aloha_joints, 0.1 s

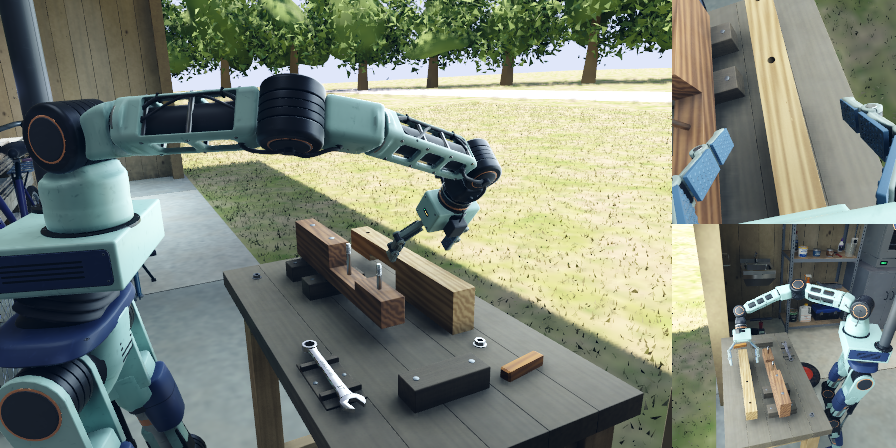R joints -155 -84 -118 58 -26 69 84, 624 175 118, -20 62 -76, 95 31 1, 125. Torso joints 441. Base. Camera 367 -830 492, 7 95 -29, 99 -9 -4
[-2.701, -1.466, -2.053, 1.014, -0.453, 1.198, 1.463, 0.91, 0.441, 0.000, 0.000, 0.000]

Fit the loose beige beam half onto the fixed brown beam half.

[-2.734, -1.459, -2.140, 1.036, -0.376, 1.132, 1.426, 0.66, 0.440, 0.000, 0.000, 0.000]
